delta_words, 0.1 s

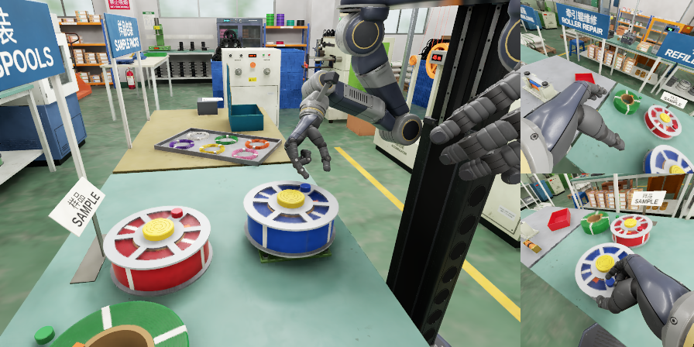R 126 286 628, 37 71 -60, -91 13 -40, 24, tips 15 20 124, 15 74 126, 6 44 74, -10 40 66, -22 39 59. L 179 76 265, -60 69 40, 59 4 81, 96, tips 15 12 123, 21 -106 124, 4 -106 125, -13 -107 122, -28 -104 102. Base. Camera 428, 0 43 90, 100 0 0

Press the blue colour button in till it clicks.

R left 1 up 8 away 4 tipnear 1 ccw 1 open 8t499491500i500508500m500500500r500500500l500500500 L right 0 tipaway 0 B500500500
